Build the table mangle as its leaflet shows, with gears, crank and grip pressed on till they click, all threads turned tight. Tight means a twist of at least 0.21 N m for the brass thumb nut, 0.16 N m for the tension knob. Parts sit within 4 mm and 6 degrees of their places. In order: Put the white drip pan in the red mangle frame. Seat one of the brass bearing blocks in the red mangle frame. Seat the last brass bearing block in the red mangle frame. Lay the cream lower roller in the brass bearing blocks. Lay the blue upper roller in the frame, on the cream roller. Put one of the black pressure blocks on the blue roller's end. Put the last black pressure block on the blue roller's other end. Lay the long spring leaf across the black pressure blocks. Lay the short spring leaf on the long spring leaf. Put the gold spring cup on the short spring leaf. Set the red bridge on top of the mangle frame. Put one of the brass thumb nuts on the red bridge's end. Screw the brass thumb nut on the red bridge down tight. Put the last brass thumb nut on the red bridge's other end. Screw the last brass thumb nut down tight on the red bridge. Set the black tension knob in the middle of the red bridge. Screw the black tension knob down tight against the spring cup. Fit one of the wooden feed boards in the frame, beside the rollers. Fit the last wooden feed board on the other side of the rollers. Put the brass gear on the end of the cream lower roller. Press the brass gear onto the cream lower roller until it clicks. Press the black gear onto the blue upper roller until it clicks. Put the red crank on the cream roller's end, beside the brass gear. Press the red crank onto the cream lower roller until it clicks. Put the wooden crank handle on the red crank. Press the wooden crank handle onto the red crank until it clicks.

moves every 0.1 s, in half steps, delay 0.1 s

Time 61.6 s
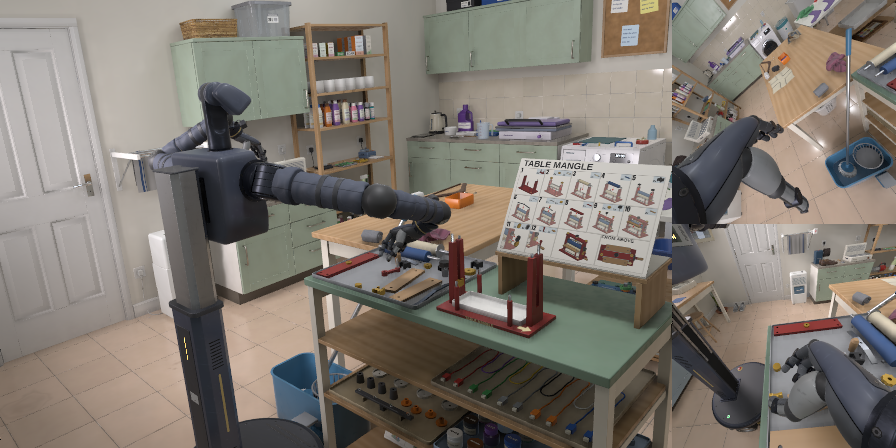C515 R528641668440575472460502592026t515519624i515575625m506544574r490540566l478539559e522580603 L411577802500600500428500430096t515512623i521394624m504394625r487393622l472396602e322566787

R482550501501464503500
R483554499500466500500
R485556500500472500500
R489548500500478500500
R496528500500488500500
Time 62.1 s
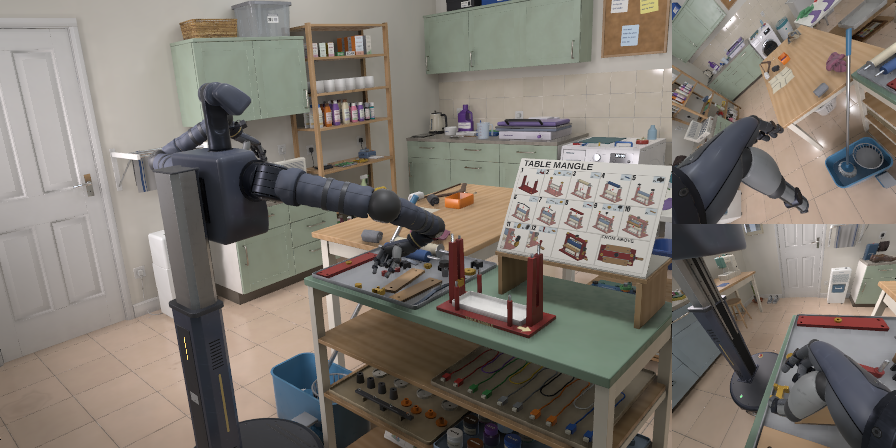C515 R524656668449574456434500575026t515519624i515575625m506544574r490540566l478539559e526587615 L411577802500600500428500430096t515512623i521394624m504394625r487393622l472396602e322566787

R500508500
hold
hold
R498516506
R497532507
